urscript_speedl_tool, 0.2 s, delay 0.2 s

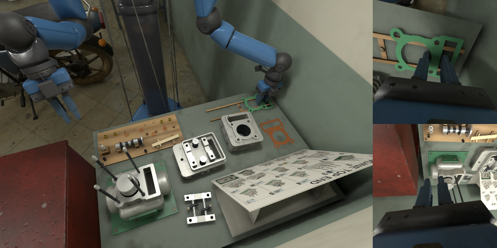R -321 438 310, 22 91 -36, 85 0 52, 17. L 367 704 596, -1 100 0, 95 1 32, 28. Base. Camera 714, 0 84 54, 100 -1 0

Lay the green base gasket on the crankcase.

speedl(in_tool([0.000, 0.000, 0.000, 0.00, 0.00, 0.00]), a=5) # right
rq_move(209) # right
speedl(in_tool([0.000, 0.000, 0.002, 0.00, 0.00, 0.00]), a=5) # left
rq_move(202) # left
set_base([0.000, 0.000, 0.00])
